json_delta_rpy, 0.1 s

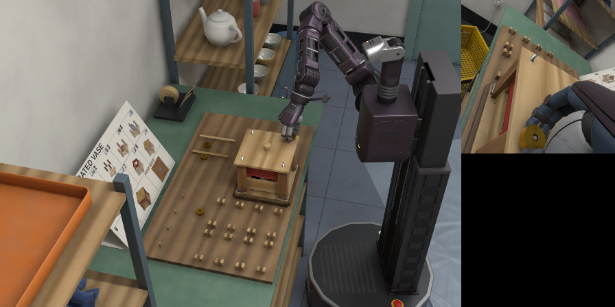R 351 30 188, 0 -1 -100, 63 77 -1, 19, tips 11 24 104, 20 56 105, 5 55 106, -8 35 48, -18 35 43. Base. Camera 491 1536 1468, 3 -74 -67, -100 -1 -4

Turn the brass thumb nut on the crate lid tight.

{"arm": {"rotation": {"roll": 0.1, "pitch": -0.1, "yaw": -11.5}, "grip": 0.04}}
